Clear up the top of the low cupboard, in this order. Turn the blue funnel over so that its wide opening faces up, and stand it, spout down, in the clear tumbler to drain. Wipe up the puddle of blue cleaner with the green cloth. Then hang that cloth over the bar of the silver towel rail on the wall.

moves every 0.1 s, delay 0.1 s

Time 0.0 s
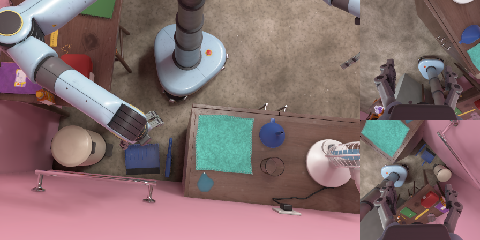C582 R473709271500600500423500437104e410648320 L659738342501600500423500436104e610707400

hold
R500501500 L500501500
R500505500e500506500 L500505500e500505500
R500510501e500513500 L500510501e500511500
R500516501e499520500 L499516501e500518500
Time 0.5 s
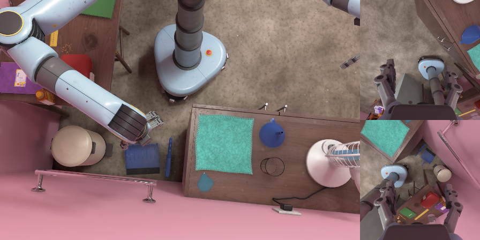C582 R473710271500600500423500437104e410648320 L659739342501600500423500436104e610708400

R500520500e500524500 L500520500e500521500
R500525500e499530499 L500525500e500524500
R500527500e499533499 L500527500e500525500
R500526501e499533499 L500526501e500525501
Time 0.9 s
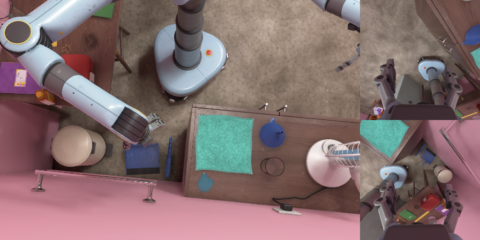C582 R473719271500600500423500437104e410658320 L659748342501600500423500436104e610716400

R500523501e499532499 L500524501e500524500
R499522501e499531499 L500522500e500523500
R500520501e500533499 L500521500e500522499
R500522501e500537499 L500522500e500522499
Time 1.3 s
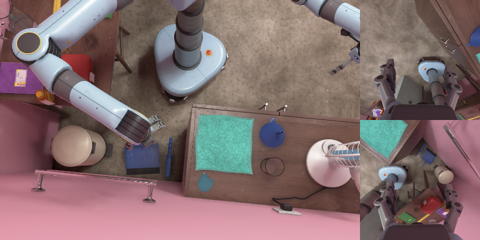C582 R473729271500600500423500437104e410671320 L659758342501600500423500436104e610726400

R500521500e500536499 L500521500e500522499
R500521501e501531499 L500522500e500522499
R500519501e501526499 L500522500e501522499
R501522501500500500500e501523499 L500525501501500501500e500523500
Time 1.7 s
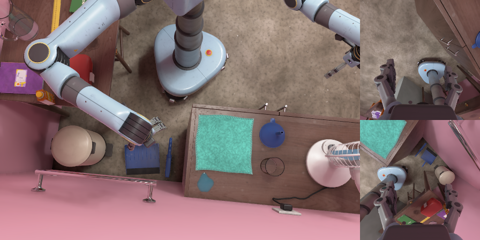C582 R473737271500600500423500437104e410685319 L659767342501600500423501436104e610735400

R500524500e501523499 L499527501e500524500
R500524500501500501500e501522499 L499526501e500524500
R500522500e501521499 L500523500e500523499
R500522501e501521499 L500523501e501523499
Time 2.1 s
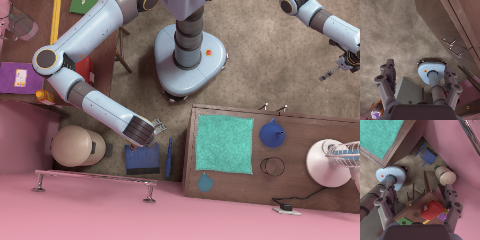C582 R473747271499600500423500437104e410695319 L659778342500600501423500436104e610744400

R500523500e501521498 L500525501501500501500e501523499
R500524500501500501500e501522498 L499527501e501524499
R500525500e502522498 L499528501501500501500e500525499
R500525500e502522498 L499527501e500525499
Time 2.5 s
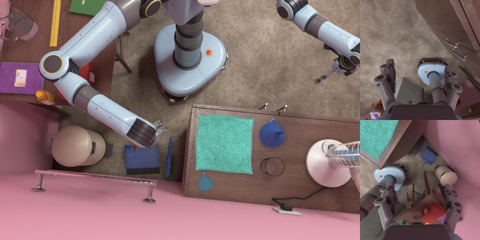C582 R473757271498600501423499437104e411703318 L659788342499600502423500436104e611754400

R500524500501500501500e502521498 L500526501501500501500e500524499
R500523500e502521498 L500525501e501524499
R501520500e502520498 L500523501e501524498
R500515500501500500500e502516498 L499517500e501520498
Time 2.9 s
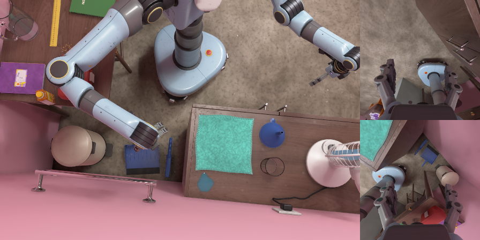C582 R473766270497600503423499437104e412712317 L659799342498600503423500436104e611764399

R500508500e501509499 L499509501501500500500e501512498
hold
L500500500500500500500
hold
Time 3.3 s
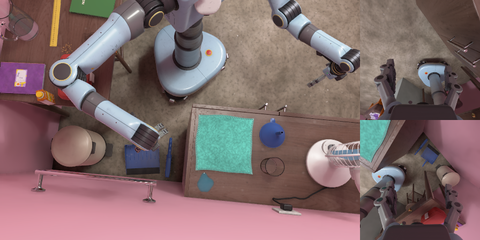C582 R474769270497600503423500437104e412716317 L658802342498600504423501436104e611769399

hold
hold
R502503502501500499460e499498500 L498501497498502501460
R504507503502499497460e501499499 L496502493496505502460
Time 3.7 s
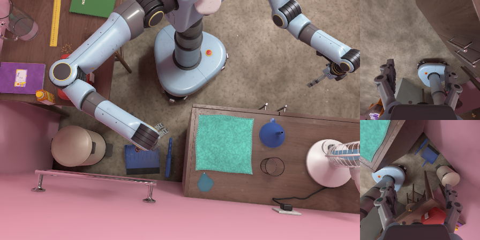C582 R474769270497600503423500437104e412716317 L658802342498600504423500436104e611769399

R509515506505498494460e500512500 L490504485493511503460
R514523509508497490460 L485506478489515504500
R520531512511497486460 L480507471485519504500
R524533513512496483464 L478504468483520505460
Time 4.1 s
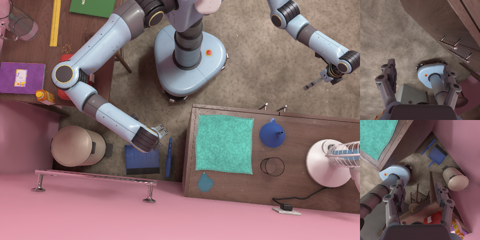C582 R478777273507599512425513435064e412721317 L654804335493599493414490450096e610770399

R528530513511496481500 L476503468482521505465
R531523510509496480500 L475501467481521505500
R536512506507496479500 L474498467480520504500
R540504502505496477500 L473496468479519503500
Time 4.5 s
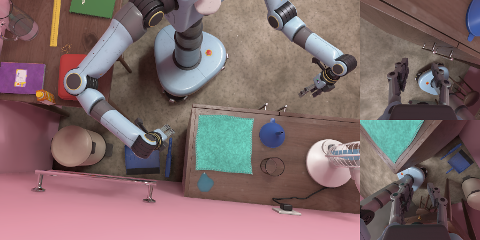C582 R490788277532591527437542435035e414739318 L644805322481594473405476482055e607772398

R543496499503497477500 L473493468478518503500
R544492498501497477500 L473491469477517503500
R545488498501497476500 L473488469476516502500
R545486498501497476500 L472486470476515501500
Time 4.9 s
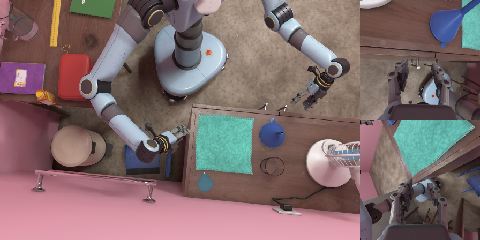C582 R507786277557575533457561434036e422755318 L633803309468582452405472514055e605773398

R545483498500497477500 L473483471475514501500
R545481499500497477500 L474480472474513501500
R545479500500497477500 L475477474473511501500
R543478501500497478500 L476475476473509501500
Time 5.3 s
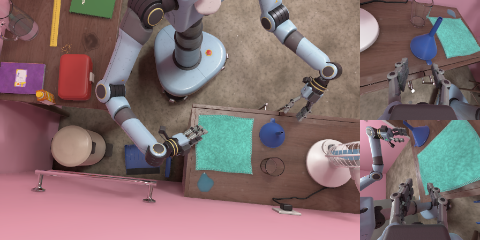C582 R525779276576553538483572433035e434767317 L622796297456562435411480541055e601775398

R537479501500497481500 L480474478474507501500
R531481502500498484500 L483475481476505500500
R522486501500499488500 L488480487482503500500
R513490501500499493500 L492487492488501500500
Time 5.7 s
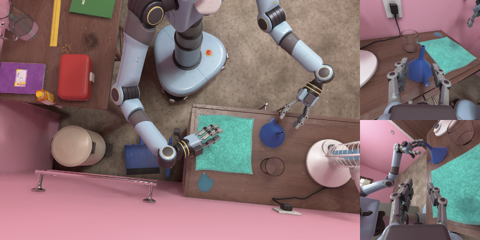C582 R540771277585532541504574432036e446775317 L614786289449537422415496553055e598777398

R505495500500500497500 L497494497
R502499500500500499500
hold
hold
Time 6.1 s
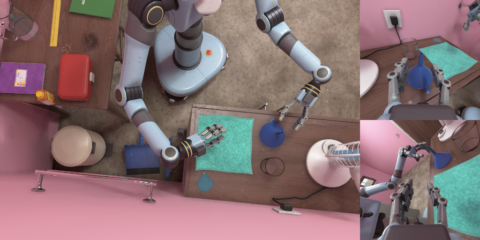C582 R542769277586528542508573432036e450776317 L613784287449531420416500554055e597778398

hold
L498502498
L495504494499500500500
L490508488
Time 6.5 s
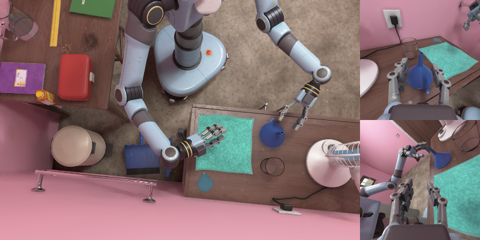C582 R542769277586528542508573432035e450776317 L613784287449531420416500554055e597778398

L487511484
L485511481500501500500
L487509482
L491506487500500500500
